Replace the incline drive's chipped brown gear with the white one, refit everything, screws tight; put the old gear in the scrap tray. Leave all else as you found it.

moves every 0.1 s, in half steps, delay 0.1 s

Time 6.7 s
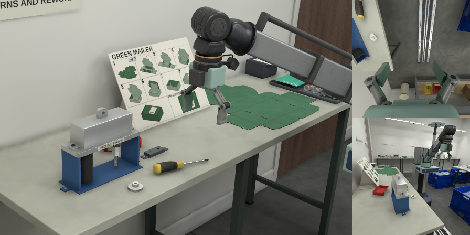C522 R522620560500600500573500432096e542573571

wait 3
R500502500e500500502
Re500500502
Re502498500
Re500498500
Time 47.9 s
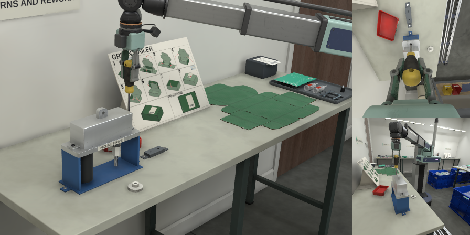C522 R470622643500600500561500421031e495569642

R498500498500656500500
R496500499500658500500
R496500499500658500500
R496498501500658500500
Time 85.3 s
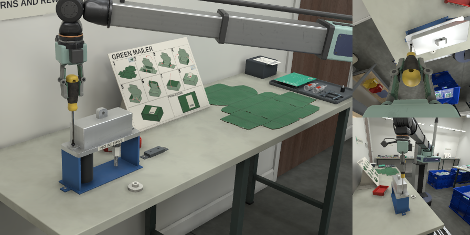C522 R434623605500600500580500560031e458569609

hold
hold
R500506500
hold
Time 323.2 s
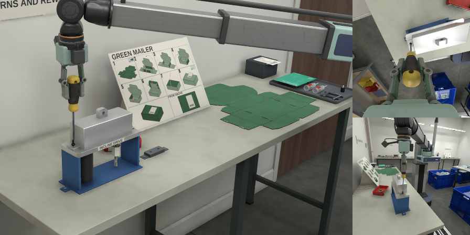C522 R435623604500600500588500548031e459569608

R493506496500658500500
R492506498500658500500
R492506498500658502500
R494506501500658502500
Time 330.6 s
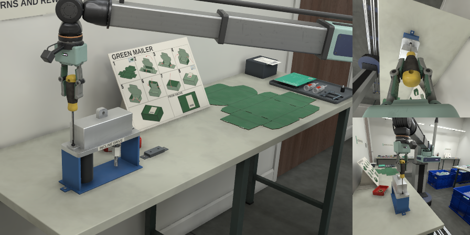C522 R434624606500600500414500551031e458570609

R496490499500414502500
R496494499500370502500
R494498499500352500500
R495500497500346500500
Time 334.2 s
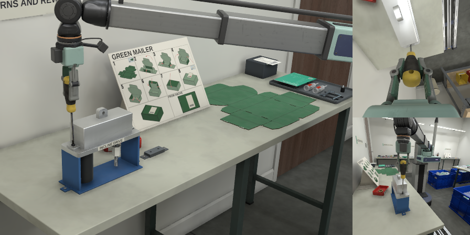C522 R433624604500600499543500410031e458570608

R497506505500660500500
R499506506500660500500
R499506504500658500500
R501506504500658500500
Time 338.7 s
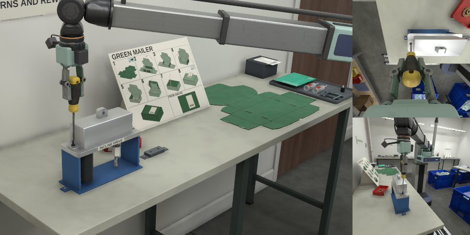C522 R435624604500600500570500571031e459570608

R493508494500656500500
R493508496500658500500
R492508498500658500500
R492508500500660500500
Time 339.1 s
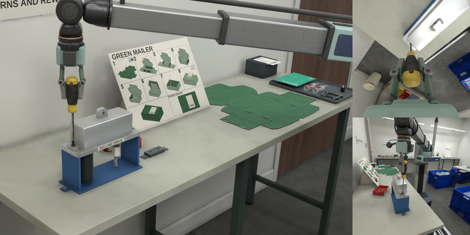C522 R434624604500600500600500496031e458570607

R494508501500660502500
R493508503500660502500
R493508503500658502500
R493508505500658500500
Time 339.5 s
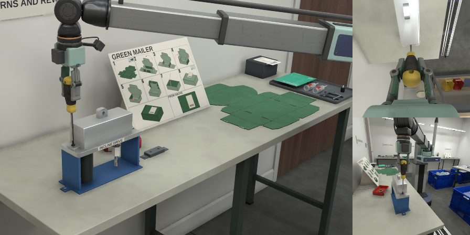C522 R434624604500600500562500421031e458570607

R495508505500660500500
R497506505500660500500
R499506506500660500500
R499506506500658500500
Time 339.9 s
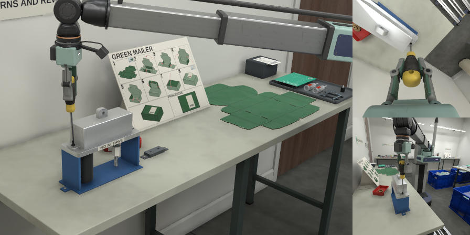C522 R433624605500600500480500402031e457570608

R501506504500658500500
R501506504500660500500
R504508503502660500500
R504508503500660500500
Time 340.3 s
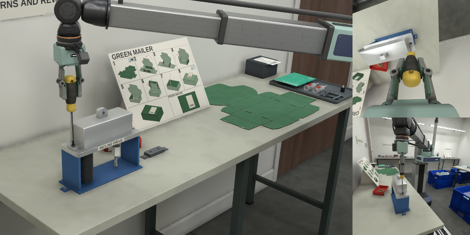C522 R433624605500600500412500452031e458570609

R504506501500660500500
R504506501500652500500
R502500498500610500500
R500492498502556500500
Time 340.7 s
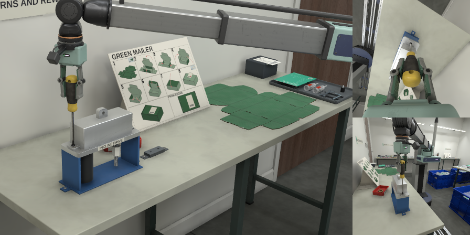C522 R434624606500600500407500536031e458570609

R498490500500478502500
R496490499500414502500
R496494501500370502500
R494500499500352500500
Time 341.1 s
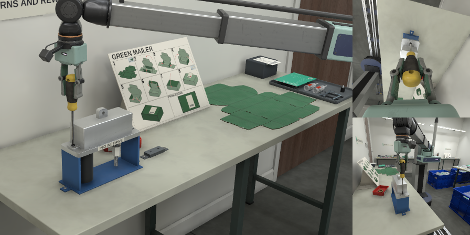C522 R434623606500600500409500542031e458569609

R495500497500346500500
R495500495500344500500
R497500495500344500500
R497500495500344500500
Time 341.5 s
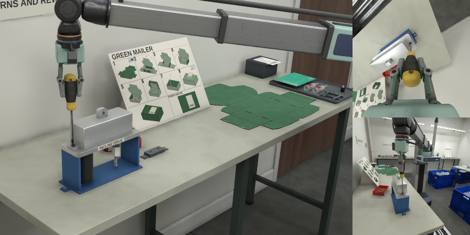C522 R433623605500600500408500461031e458569609

R499500496500344500500
R501498494500344500500
R501498494500344500500
R503498495500344500500
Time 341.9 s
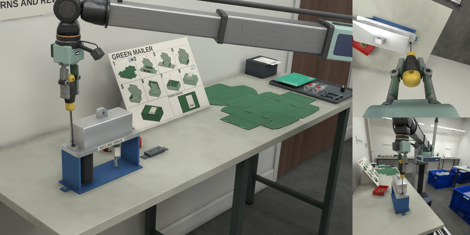C522 R433623605500600500470500405031e457569608

R503500496500344500500
R505500497500342500500
R505500497500342500500
R506500499500342500500
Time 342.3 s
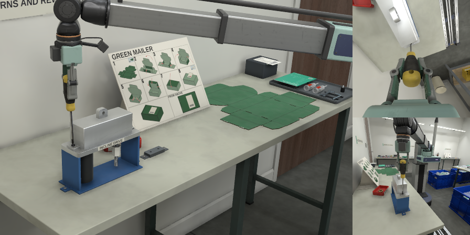C522 R433623604500600500553499415031e457569608

R506500499500344500500
R506500501500344500500
R506500501500344500500
R505498503500344500500
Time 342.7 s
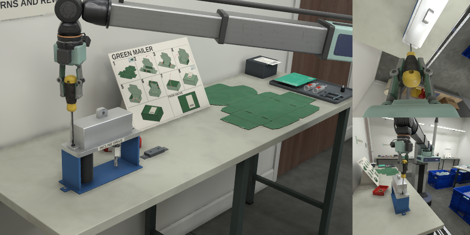C522 R434623604501600500599499486031e458569607

R503498505500344500500
R503500505500352500500
R501508504500392500500
R502514502500438500500
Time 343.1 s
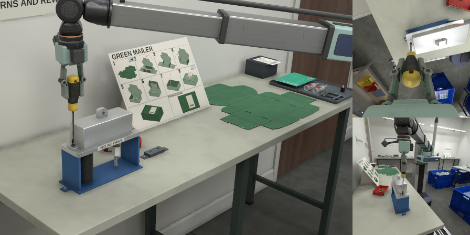C522 R435623604501600500575499566031e459569608

R500514500
hold
R500506500500498500500
hold
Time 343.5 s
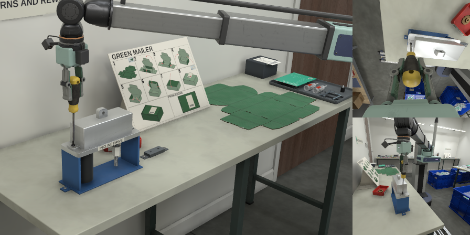C522 R435624604500600500555500584031e459570608

hold
R498506500500546500490
R498508498500590500500
R497508495500628500500
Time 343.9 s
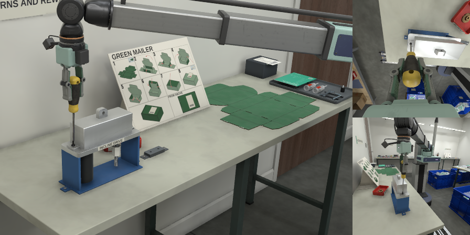C522 R435624604500600500563500578031e459570608

R495508495500642500500
R495508497500646500500
R495508497500648500500
R494508499500648500500
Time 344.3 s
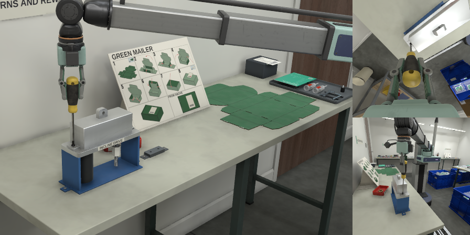C522 R434624604500600500599500514030e459570607

R492508498500648500500
R492508500500648500500
R494508501500648500500
R493508503500648502500
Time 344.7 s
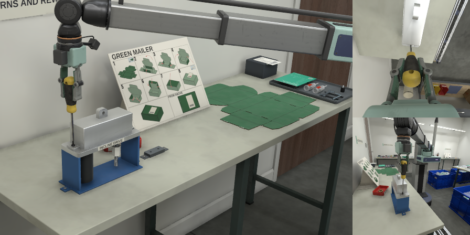C522 R434624604501600500578499438030e458570607

R495508503500648502500
R495508503500648502500
R495508503500646500500
R495508503500632500500
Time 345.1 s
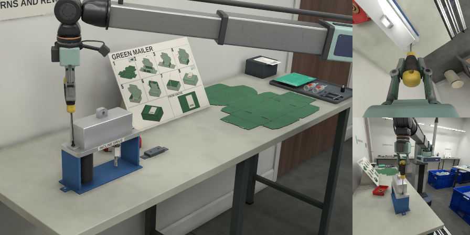C522 R433624604500600500509500400030e458570608

R497508504500614500500
R497508504502602500500
R499508504502596502500
R499508504502596500500
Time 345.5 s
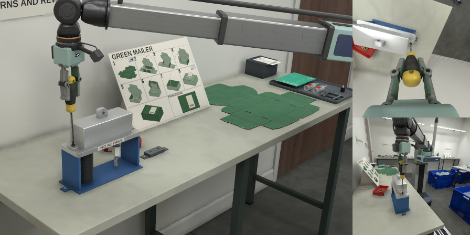C522 R433624605500600500449500414030e457570608

R499508504500596502500
R499508504500596500500
R499508504500592500500
R500508502502578500500
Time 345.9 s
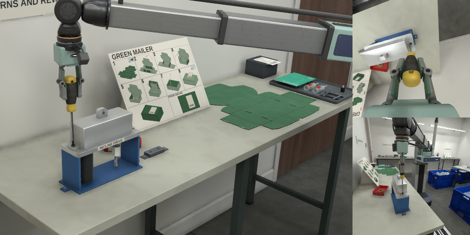C522 R433624605500600500414500449030e457570609

R500508502502560500500
R500508502502546500500
R500508502502540500500
R498500500500496500500
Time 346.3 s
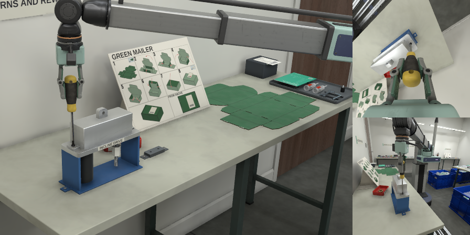C522 R433624605500600500403500477030e458570609

hold
hold
hold
hold
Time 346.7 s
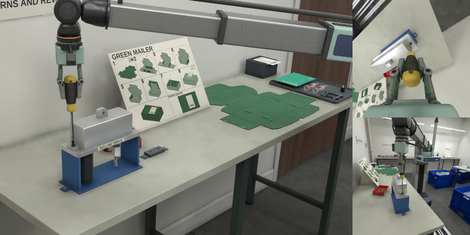C522 R433624606500600500404500473030e457570609

R500486500
R500466500500498500500
R500436500500488502500
R502410500500476500500
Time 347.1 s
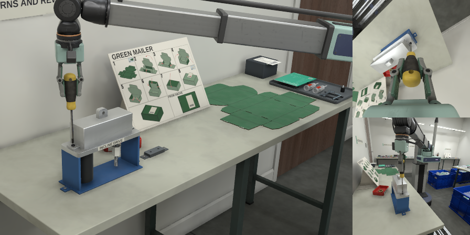C522 R433622605500600500404500472030e457569609

R505384503500462500500
R515370507500452500500
R543384521500446500500
R574416536500442500500
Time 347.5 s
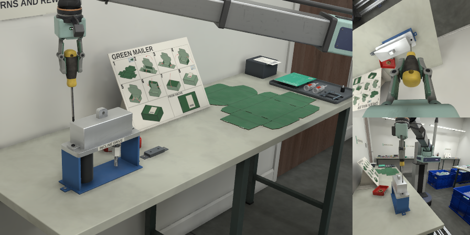C522 R434604606500600500412500453030e458554609

R610470553500442500500
R632512564500440500500
R645546568500440500500
R647564571500440500500
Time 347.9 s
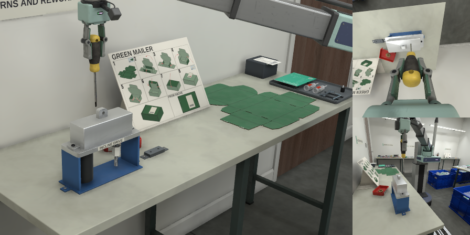C522 R451598614500600500432500427030e473546616

R647570571500442498500
R645572570500442498500
R645572570500442500500
R645572570500440500500
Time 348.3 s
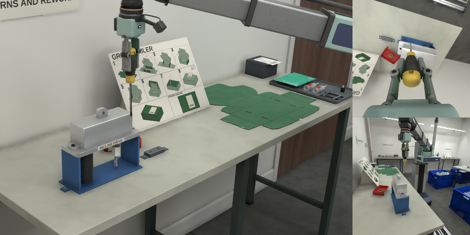C522 R475610626500600500459500409030e496556626

R647572571500440500500
R647572571502440500500
R647572571502442500500
R645572570502442500500
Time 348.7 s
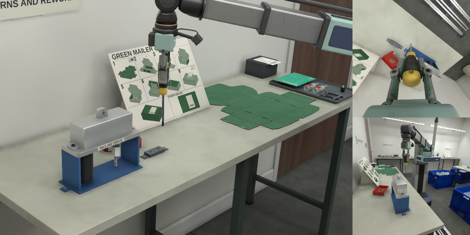C522 R499621637499600500491499400030e520567636

R643574568500442498500
R637576567500440498500
R625580560500440498500
R606584550500442500500
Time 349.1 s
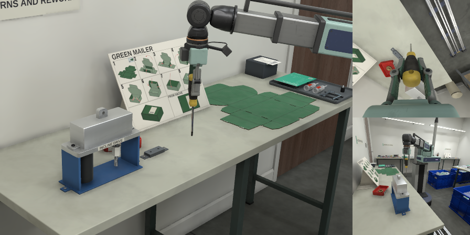C522 R521634648500600500524500403030e544578646

R578588536500450500500
R554588525500460500500
R530580514
R515570507
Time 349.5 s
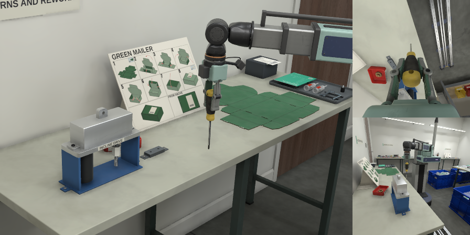C522 R534648654500600499549500413030e558590652

R505554503
R500540500
R493524496
R484512491
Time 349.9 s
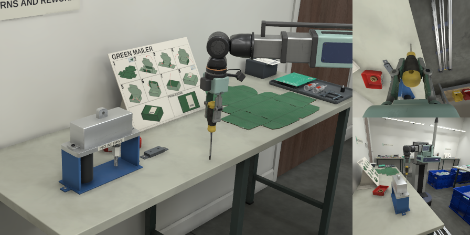C522 R535657655500600500551500414030e560598652

R469508481
R453512472
R438520463
R425530456
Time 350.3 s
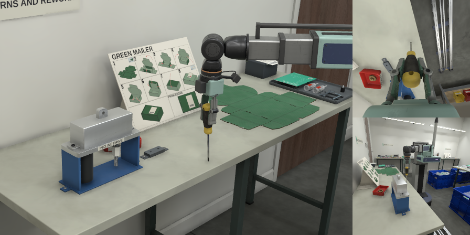C522 R531658652501600500551500414031e556599650

R416544450
R411560447
R413576448
R420590453
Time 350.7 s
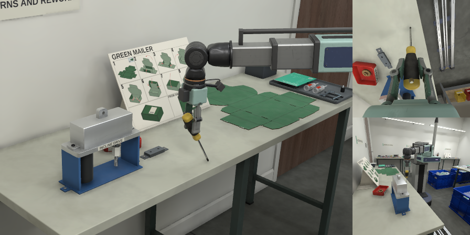C522 R517664644501600500551500414031e543604644

R429596457
R438600465
R453596472
R466588479
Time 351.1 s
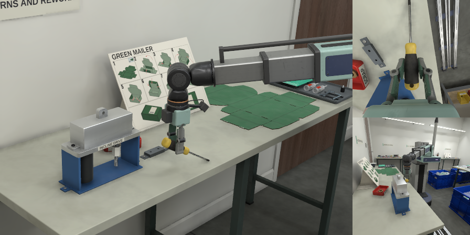C522 R506679638501600500551500414031e531616638

R478576487499498504500
R487564493
R493542496
hold
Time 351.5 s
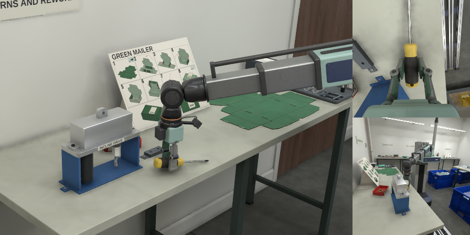C522 R502691636501600500552500414031e527628636

R498508500497500504500
hold
hold
hold
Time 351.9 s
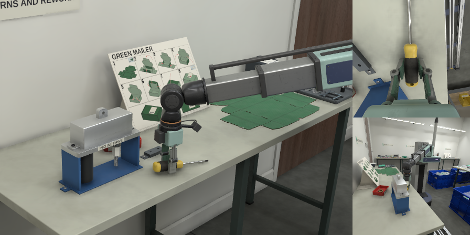C522 R502693635500600500552500414030e527630636

R500500500500500500510
R500500500500500500506
hold
R500500500
R500500500500500500511
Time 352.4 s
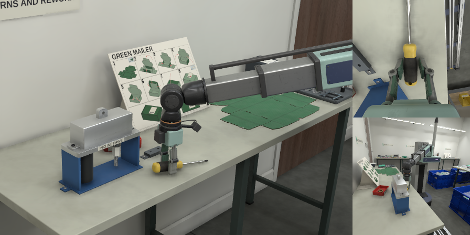C522 R502693635500600500552500414037e526630636

hold
hold
hold
hold
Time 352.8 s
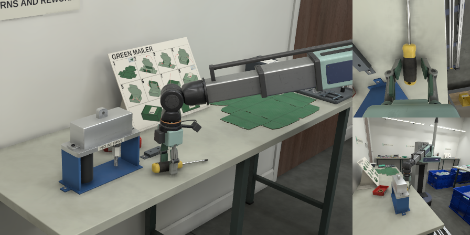C522 R502693635500600500552500414047e526630636

hold
R500486500
R500466500
R500438500
R504414503
R510392512
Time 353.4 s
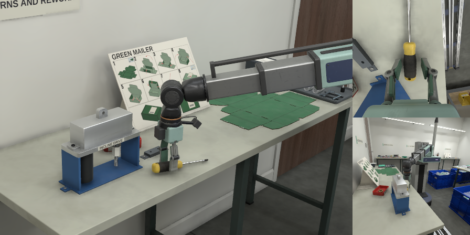C522 R502688635500600500552500414047e527626636

R522380523
R539386541
R550402553
R548428553
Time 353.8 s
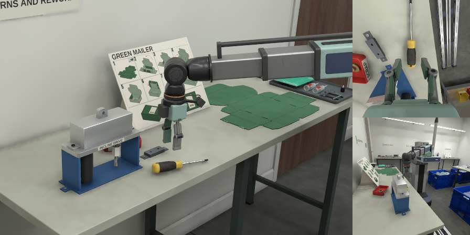C522 R505670638500600500552500414047e530611639

R540452543500502498540
R523474525502502498540
R512488513502500498540
R503496505500500500540
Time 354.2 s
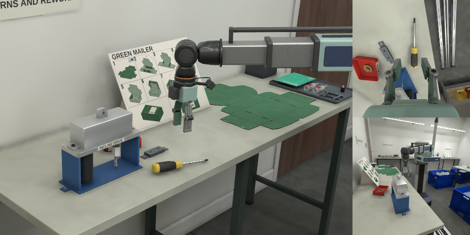C522 R512661646500600500551500414055e537602645

R500500502500500500520
R500500500
hold
hold
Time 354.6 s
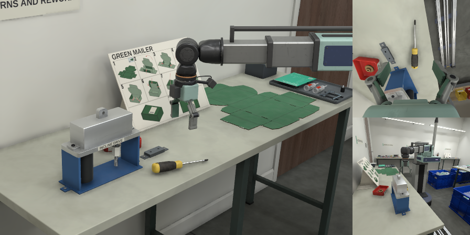C522 R512660646500600500551500414096e537602645

hold
hold
hold
hold
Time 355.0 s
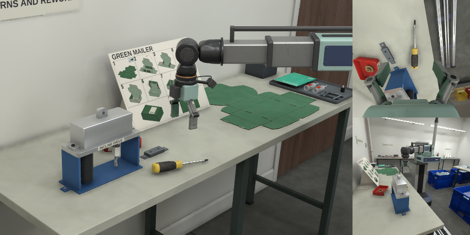C522 R512660646500600500551500414096e537602645

hold
hold
hold
hold
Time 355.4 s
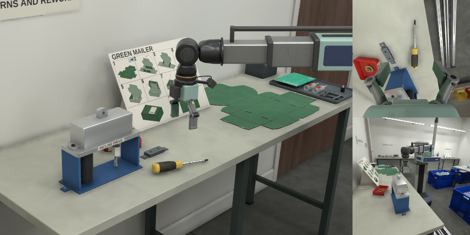C522 R512660646500600500551500414096e537602645

done
